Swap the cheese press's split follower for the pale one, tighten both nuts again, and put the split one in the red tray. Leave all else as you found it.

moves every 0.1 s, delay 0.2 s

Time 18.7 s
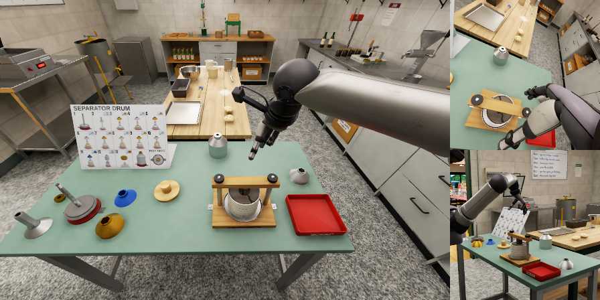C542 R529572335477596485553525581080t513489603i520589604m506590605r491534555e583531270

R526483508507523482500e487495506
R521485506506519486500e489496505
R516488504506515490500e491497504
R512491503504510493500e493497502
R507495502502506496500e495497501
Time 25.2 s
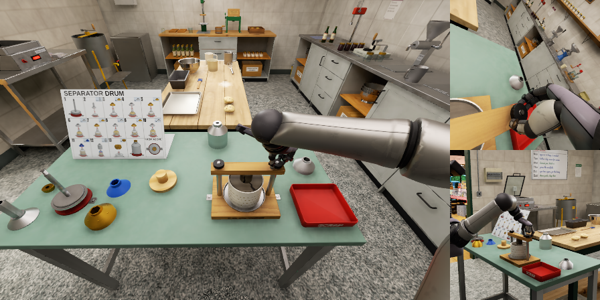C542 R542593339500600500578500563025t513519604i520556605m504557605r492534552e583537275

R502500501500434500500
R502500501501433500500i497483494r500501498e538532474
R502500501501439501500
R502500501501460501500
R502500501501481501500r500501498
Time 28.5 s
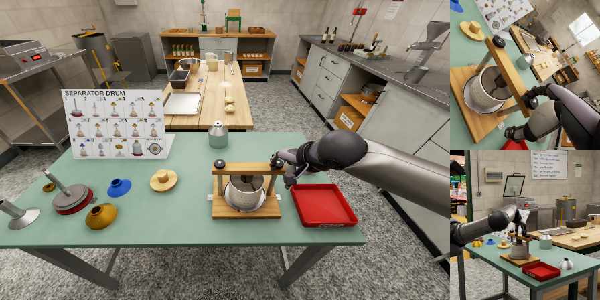C542 R545592327500600500471500596051t513506605i520571605m509568605r492534555e609555254

R505503531m499502501e492493516
R485502524i500509500m500504501
R472502514i501511500m501504501
R466501498i502510500m501503500
R469500485
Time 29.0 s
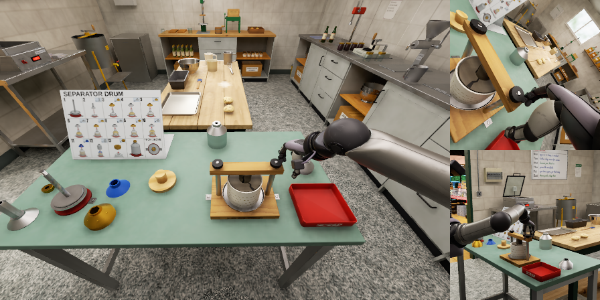C542 R546592336500600499473500596054t513506605i517574605m505571605r492534555e604553259

R484500477i502499500
R499501475i501496500
R516501480i500496500m500493500
R529501489m499490500
R537501504m497489499
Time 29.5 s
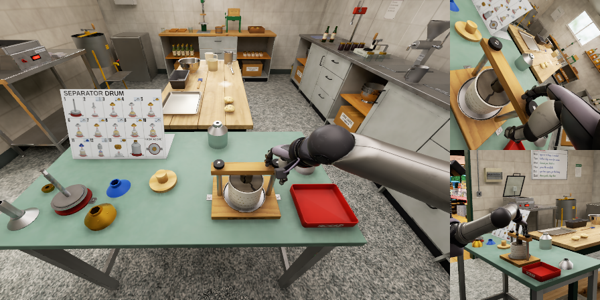C542 R540592327500600500471500596058t512506605i520574605m509579605r492534555e606552257

R537501518m494492499
R523503528m496500500
R505503530i499506500m499503501
R485503524i500509500m500504501
R472503514i502512500m501504500e487486520
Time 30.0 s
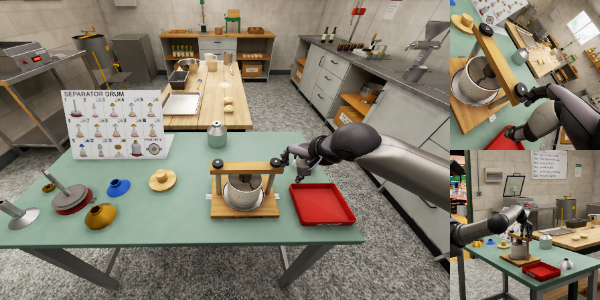C542 R550591333500600500472500596048t512506605i518564605m505569605r492534555e606555256

R466502499i502510500
R469500485i502503500m500501500
R484500477i501499500
R500500475i501496500
R517501480i500496500m500493500
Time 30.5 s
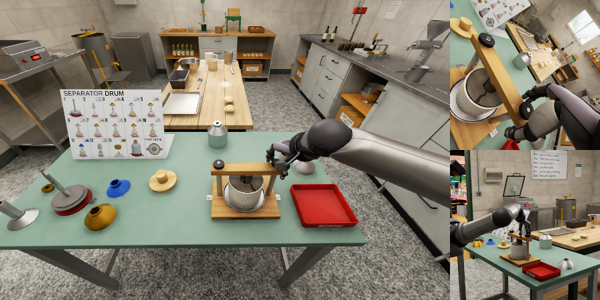C542 R539592331501600500472500596059t513506605i520577605m505578605r492534555e603550260

R530501489m499491500
R537501504m497490499
R537501518m494493499
R523503528m496500500
R504503530m499502501
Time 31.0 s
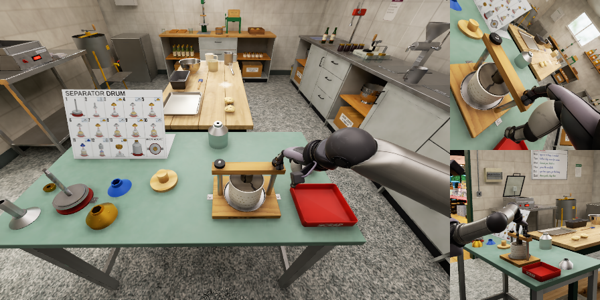C542 R549591330500600500471500596049t512506605i520567605m505569605r492534555e607556254

R485503524i500509500m500504501
R472503514i502511500e486485520
R466502499i502510500m501502500e489488514
R469501486i503504500
R485500477i501499500
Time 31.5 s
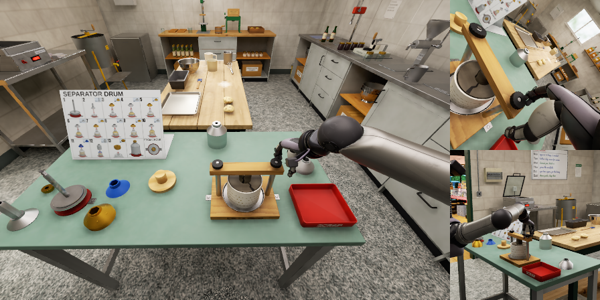C542 R541592335500600500472501596057t513506605i519576605m505575606r492534555e603551260

R500500475i501496500
R517500480i500496500m500494499
R529501489m499491499
R537501504m497490499
R537501518m495493500
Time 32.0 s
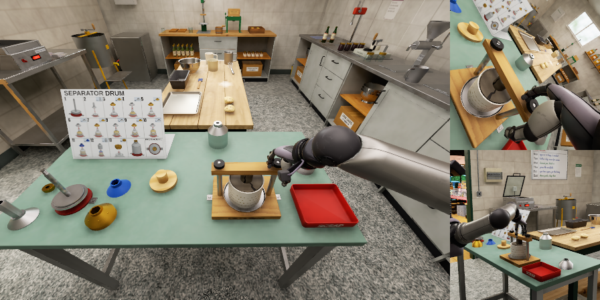C542 R544591326500600500471500596053t512506605i520572605m510571605r492534555e608553255

R523503527m497500501
R505504531m498502501
R486504524i500509500m499504500
R474504517i501513500
R474502513i502512500
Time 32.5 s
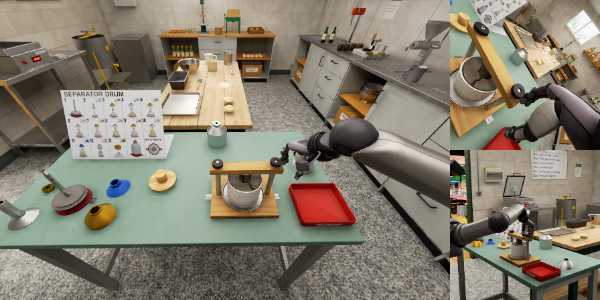C542 R548591335500600500472500596049t513506605i517566605m505570605r492534555e605553257

R482501512i503505500
R495500510i501499500
Ri501496500
hold
Ri500497500
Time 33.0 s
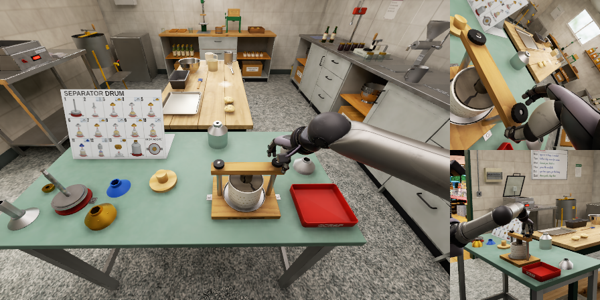C542 R542591339500600500472500596055t513506605i520575605m505572605r492534555e601549263

hold
Rt500504500i500495500m501496500
Ri500494500m501495500
Rt500504500i500494500m500495500
Rt500504500i500495500m500495500
Rt500504500i500495500m500495500
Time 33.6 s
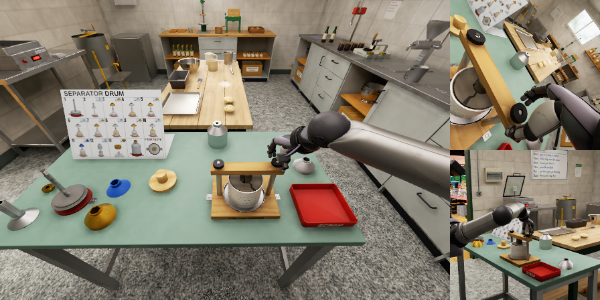C542 R542591339500600500472500596047t513509605i520568605m506569605r492534555e601549263

Rt500504500i500495500m500495500
Rt500504500i500495500m500496500
Rt500504500i500496500m500496500
Rt500504500i500496500m500496500
Rt500505500i500496500m500496500
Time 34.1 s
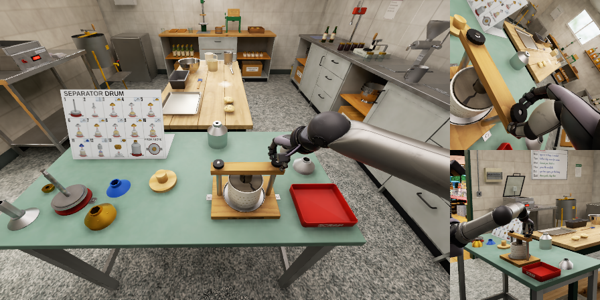C542 R542591339500600500472500596033t513515605i520560605m505561605r492534555e601549263

Rt500505500i500501500m500501500
Rt500501500i500499500m500499500
Rt500505499i499497499m500497499
Rt500508498i499494499m500494499r500500498
Rt501511497i499493498m500493498
R502500501i499494499m500494498r500500497
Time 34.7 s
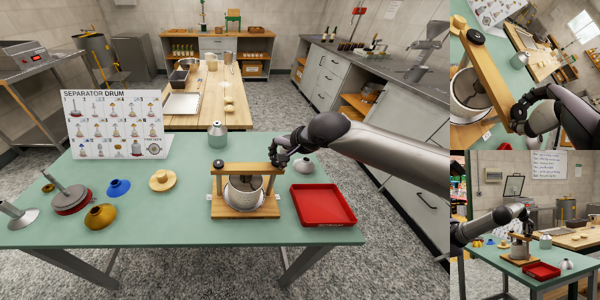C542 R542591339500600500472500596028t513518604i520559605m505559605r492534554e601549263

R502499501500497501500t501511498i499493499
R502498501500482501500r500500498e505509499
R502498501500469501500t500511498r500500498
R502498501501471500500
Rr500500498
hold
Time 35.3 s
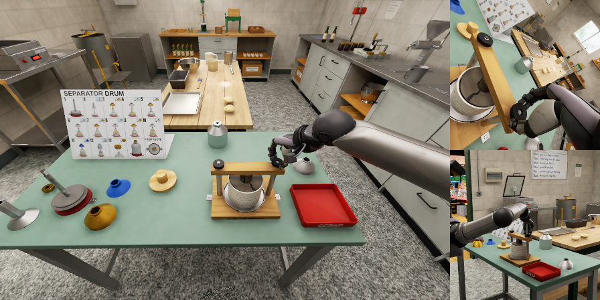C542 R542591339500600499451500587027t514519604i520559606m506559605r492534551e603553262

Rt498511498r500501498
hold
R501499501500498501500
R501499501500486500500
R502499501500473500500r500501499
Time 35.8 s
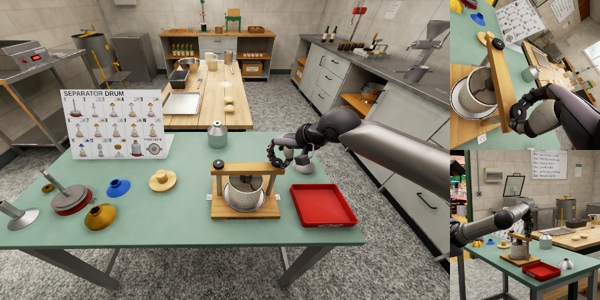C542 R542591339500600500444500583027t514519605i520559606m506559605r492535548e603553263

R502499501500464500500
R502499501500461500500
R501502502499460500500e492509519
R501502502499462500500
R501502502499473501500
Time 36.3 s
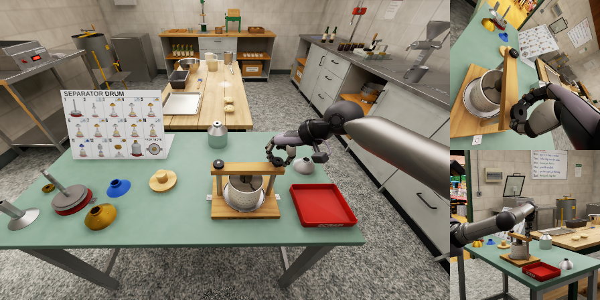C542 R542590339500600501411500546027t512519605i520559606m506559605r491536547e601556268

R502502501500486501500
R502502501
hold
hold
R501499502t502511497m499493498
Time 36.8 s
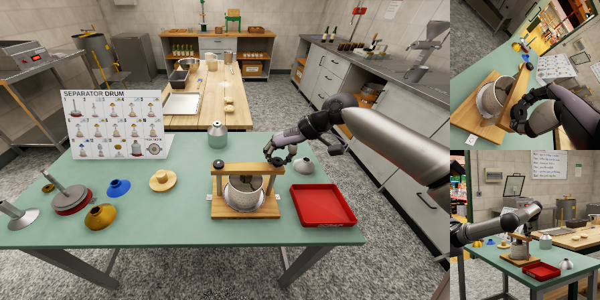C542 R542590339499600500403499523027t512519605i520558606m506559605r491536547e599558272

R501496502
R502493502
R502492501
R502491501
R502489502
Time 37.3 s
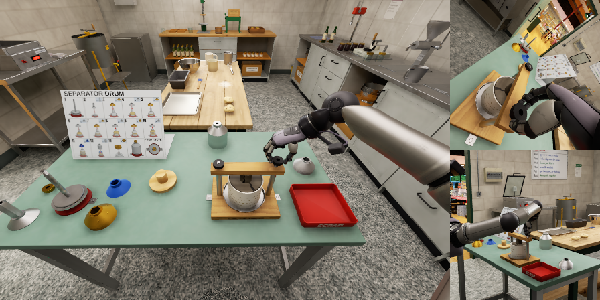C542 R542588339499600500403499523027t513519604i520558606m505559605r491536547e599557272

R503484504500502500500
R507479508500504500500
R516478517500508500500
R526482526500511500500t499511498m500495499
R533494534500513500500
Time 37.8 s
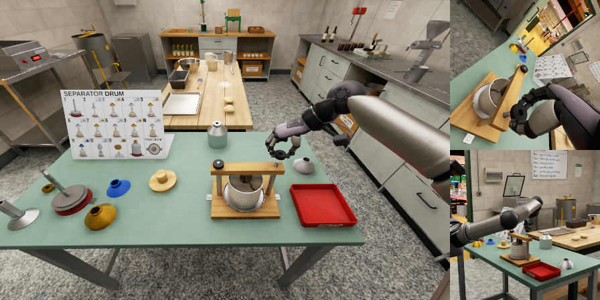C542 R544580341499600500404499528027t513518604i520558606m505558605r491536547e597554273

R537505537500513500500
R532522533500514500500
R526536527500514499500
R518550519500514499500e509518498
R514558513500514500500
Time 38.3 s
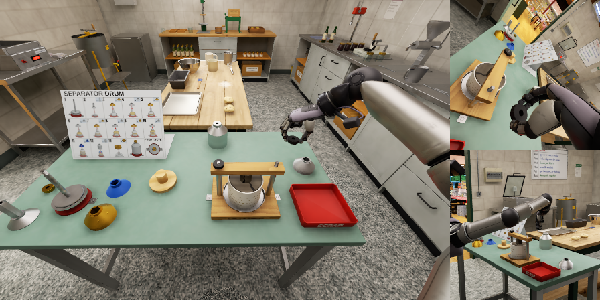C542 R557584355499600500412499547027t511518604i520558605m505559605r492536547e594555277

R511563510500514500500
R510564510500514500500t502511498m500494498
R509565510500514500500
R508564510500513500500
R508560508500512500500
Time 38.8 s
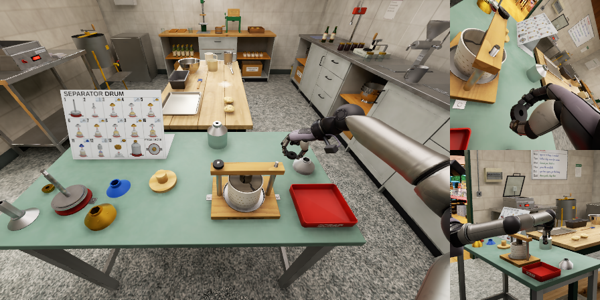C542 R562608359500600500422500563027t512518604i520558605m505559605r492536547e598564276

R507554507500510500500e502518501
R505543505501507500500e502515500
R504533504501505500500
R503522502
R502514502
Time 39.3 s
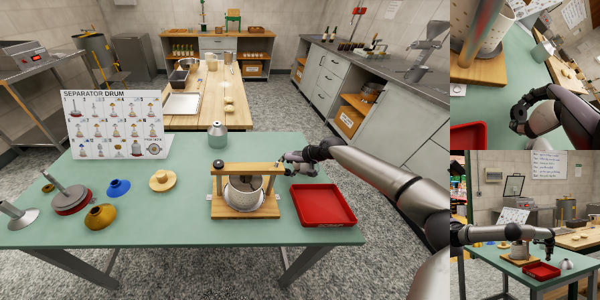C542 R564632362500600500433500575027t512518604i520558605m505558605r492536547e598572277

R501507502
R501504502
hold
hold
Rt500506499i500497499m500497499
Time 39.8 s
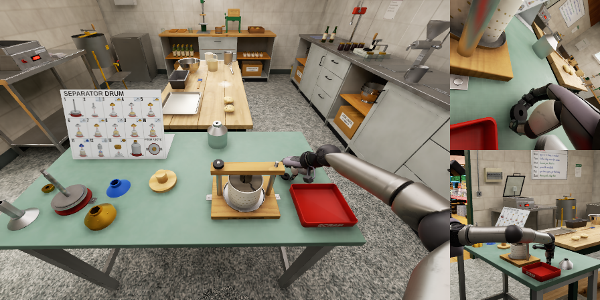C542 R565635362500600500434500575029t512517604i520558606m505559606r492536547e598573278

Rt501500500i500500501m500500501
Rt500498500i500502500m500502500
Rt500497500i500503500m500503500
Rt500497500i500504500m500504500
Rt500493500i500509500m500508500r500499502
Rt500495500r500499504
Rr500499505
Rr500499505
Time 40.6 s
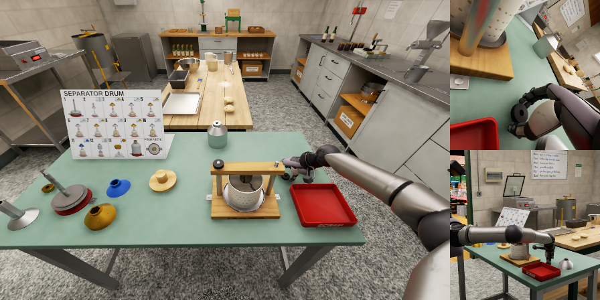C542 R565635362500600500434500575044t512510604i520567606m505567605r492535550e598573278

Rr500499504
R501499502
R501494501
R500484501500503500500r500500501
R498471500500509500500
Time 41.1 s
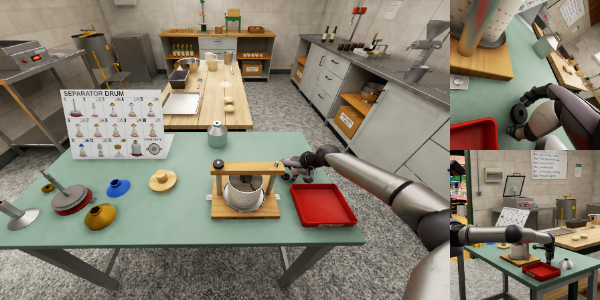C542 R564634362500600500434500575046t512510604i520568606m505568605r492534555e598572278

R494457499500517500500
R491446498500526500500
R488440497499532501500e498455485
R486437496499536501500e493455487
R485437495499537501500
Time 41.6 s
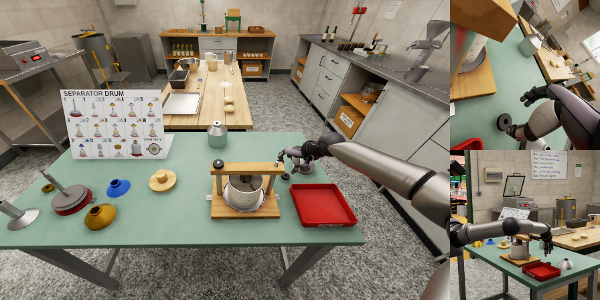C542 R561615361500600500457500590046t512510604i520568606m505568605r492534555e599559273

R483439495500537500500
R476447493500537500500
R466459489500538500500e466457502
R455473485500537500500
R446484482500535500500
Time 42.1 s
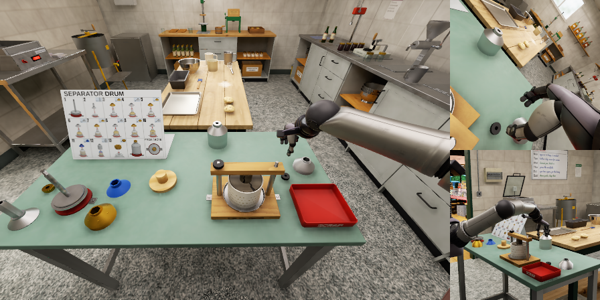C542 R549589357500600500518500598046t512510604i520568606m505568605r492534555e590540271

R441491480500530500500
R438494479500523501500e447475511
R438494479500514501500e451482509
R438495479e455486507
R439495479499502500500e456488505
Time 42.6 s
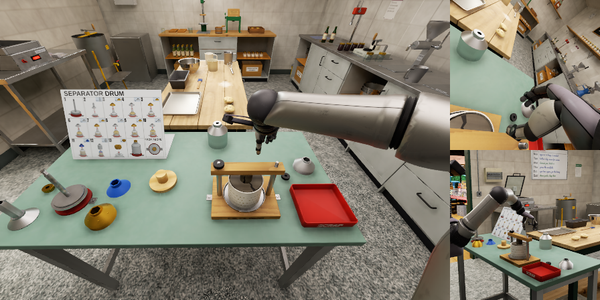C542 R523584347500600501553499585046t512510604i520568606m505568605r492534555e569527276

R441495479e457490504
R449496482
R462497487
R477499493
R490499497
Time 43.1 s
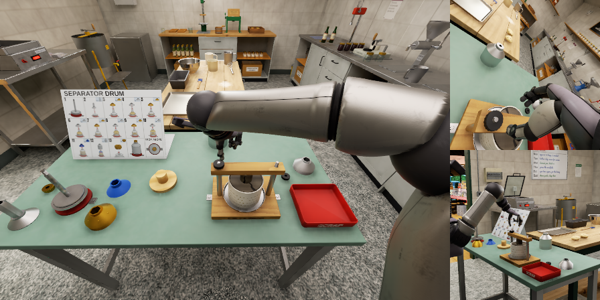C542 R500582339500600500553500585046t512510604i520568606m505568605r492534555e552524278

hold
R501501501
hold
hold
R501505501
R501509501
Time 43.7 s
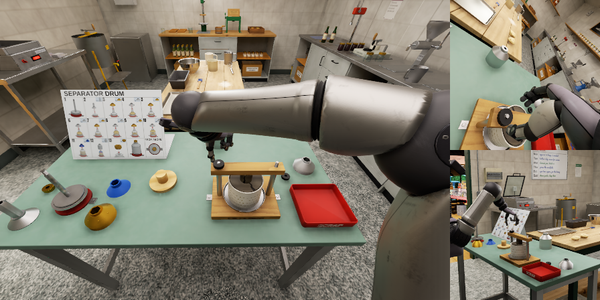C542 R498581338500600500553500585046t512510604i520568606m505568605r492534555e550524278

R501515501
R501520502
R501523502e496505506
R501523502
R501519501
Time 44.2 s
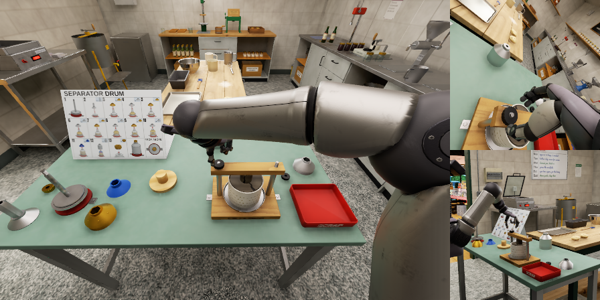C542 R498588338500600500553500585046t512510604i520568606m505568605r492534555e549525279

R501513501
hold
R501504501
hold
hold
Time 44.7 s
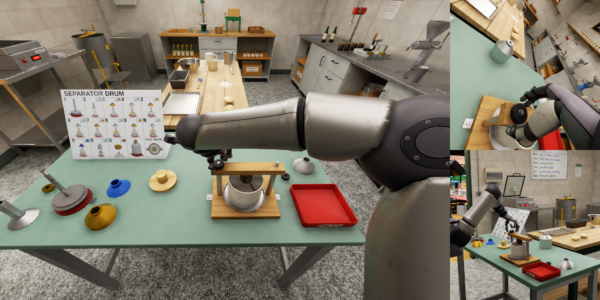C542 R498593338500600500553500585046t512510604i520568606m505568605r492534555e548526281

hold
Rt501505500i500496500m500496500
Ri500495500m500495500
Rt500505500i500495500m500495500
Rt500504500i500494500m500495500
Rt500504500i500494500m500495500
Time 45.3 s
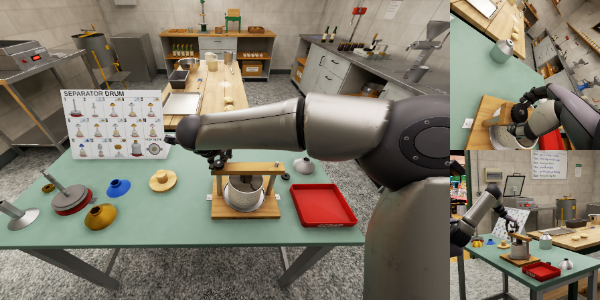C542 R498593338500600500553500585036t513515604i520563606m505563605r492534555e548526281

Rt500504500i500494500m500495500
Rt500504500i500494500m500495500
Rt500501500i500498500m500499500
Rt501514497i499492498m500494498r500500499
Rt502527492i498486496m500488495r500500497
R501501501500497500500t504534486i498482493m500484492
R502500501500478500500m500484493
R502499501500456501500t504534486i497480493m500482493r500500498e540504496
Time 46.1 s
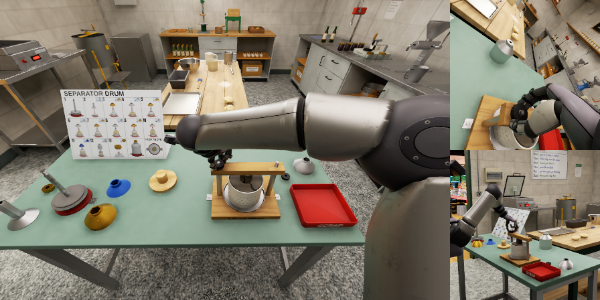C542 R498593338500600500553500585026t513519604i520558606m505558605r492534554e549526281

R501499501500440501500i496481494r500500498
R501499500500435501500r500500498e558522501
R501499500501435500500
R501499500501438500500r500500498
R501499501501456501500
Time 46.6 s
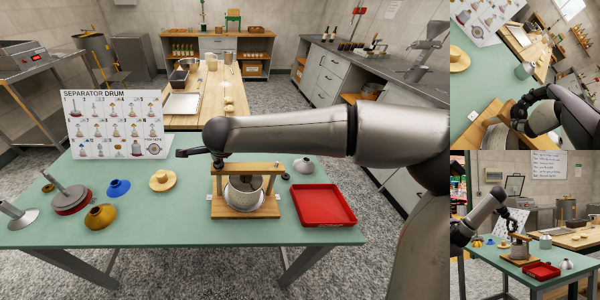C542 R498593338500600499484501599025t513519604i520557606m506558605r492534551e570533280

R502499501500477501500
Rr500501498
R501500501500498500500
hold
hold
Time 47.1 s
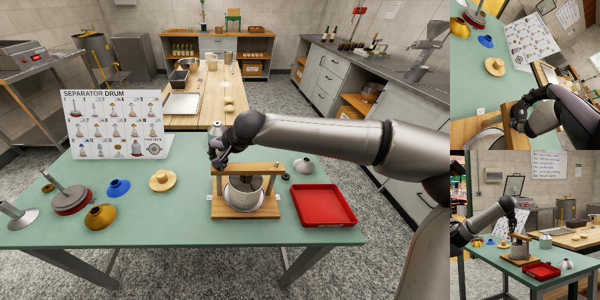C542 R498593338500600500439500579025t514519604i520557606m506557605r492535548e578540282

Rt502528490i498484495m498486494r500501500
Rt500511497i499494498m499494498
Rt500499500i500501500m501501500r500499500
Rt500498500i500502500m501502500r500499500
Rt500497500i500503500m501503500
Rt500497500i499504500m501504500
Rt500491499i499510499m500511499r500500503
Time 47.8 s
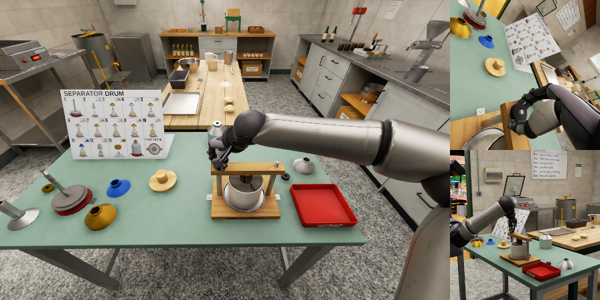C542 R498593338500600501439499579031t514516605i520560606m506560606r492534547e578540282

Rt499489499i500512499m500513499r500499505
Rt499492500m499509500r500500506
Rr500500505
Ri500501500
hold
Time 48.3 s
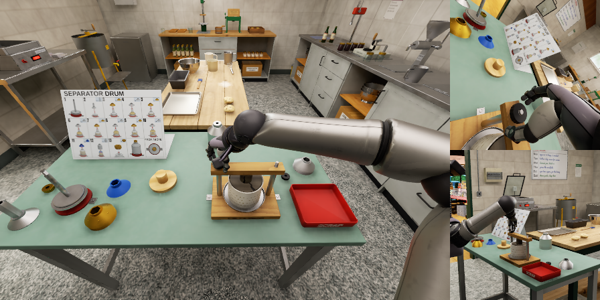C542 R498592338500600501439499579054t513506604i520573605m506573605r492534554e578540282

Rr500500501
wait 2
R505501496e503500498
R507501490499500500500
R502501481
R495500475
R498500474
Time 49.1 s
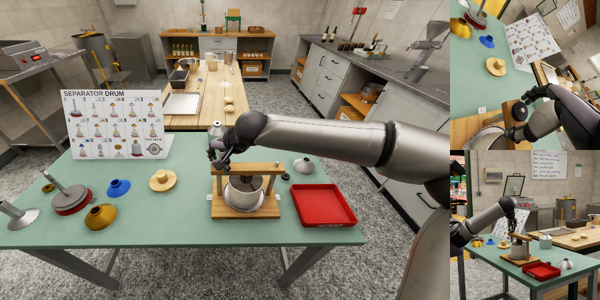C542 R499593336500600500439500579055t513505604i520573605m505573606r492534555e580540280

R508500476m500494499
R523500487m500492499
R532501500m499490499e521508488
R533501516m497490499e516511494
R528501530m496495499e507510501
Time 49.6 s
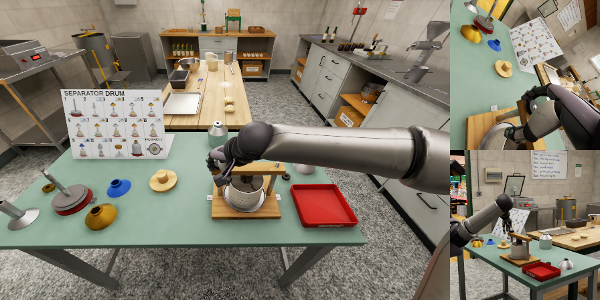C542 R503592327500600500438500578055t513505604i520573605m510573605r492534555e586539276

R511503532m497500500e494504509
R494502529m499503501
R478502516i500509500m500504501
R469502502i502512500
R469501486i502511500
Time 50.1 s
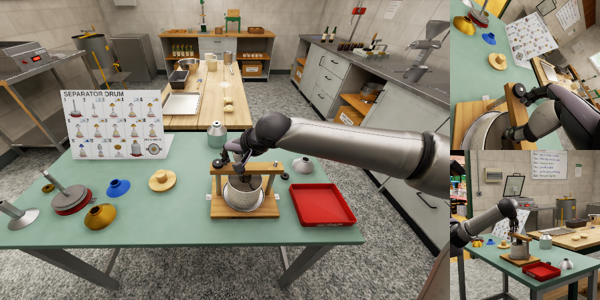C542 R507592336500600500439500579049t513506604i518565605m505570605r492534555e584542279

R476500474i504504500m500501500
R493500472i502499500e500491492
R508501475i500496500
R523501487m501493500
R532501501i499497500m499491500
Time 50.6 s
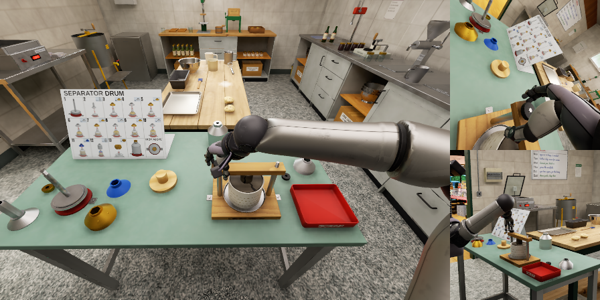C542 R498592329500600500439500579059t513506604i521577605m505579605r492534555e582538277

R533501517m498490500
R528501530m495494500
R511503533m498500500
R494502529m499502500
R478502516i500509500m500504500e478495516
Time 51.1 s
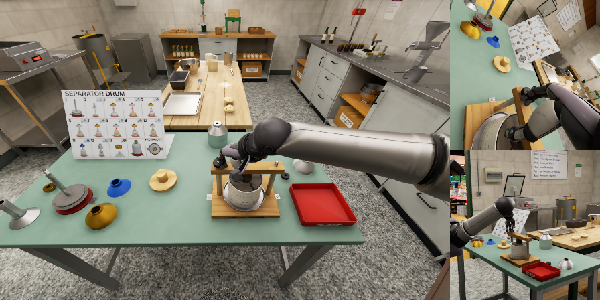C542 R508591332499600500438500579049t513505604i520566605m505568605r492534555e587542276

R469502502i502512501m500504500
R469501486i502512500
R476501474
R493500472i502499500
R509500476i501496500
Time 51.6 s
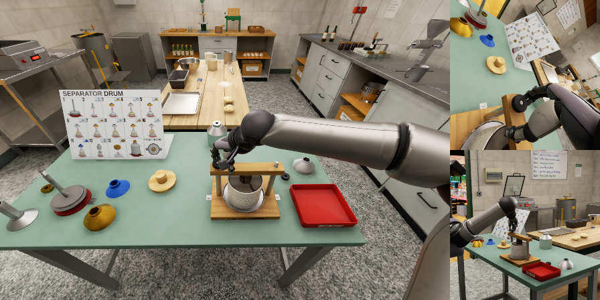C542 R499592334500600500439500579058t513506604i519577605m504575605r492534555e580538279

R523500488i500495500m501493500
R532501501m499491500
R533501517m497491500e516511494
R529501529m496494500e508511502
R511503533m497501500
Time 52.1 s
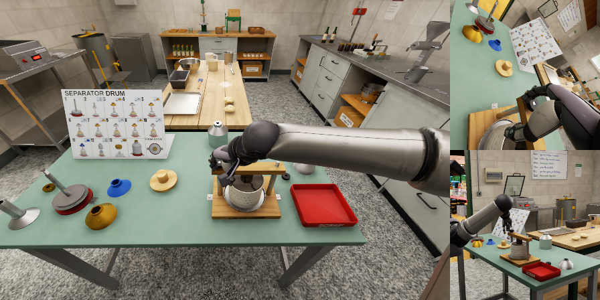C542 R506591329500600500438499578052t513505604i520572605m507568605r492534555e587540275

R494503529i500506500m499503500
R478502516i500509500m499504500
R469502502i502512501m500503500
R469501486i502512500
R476500474i504504500
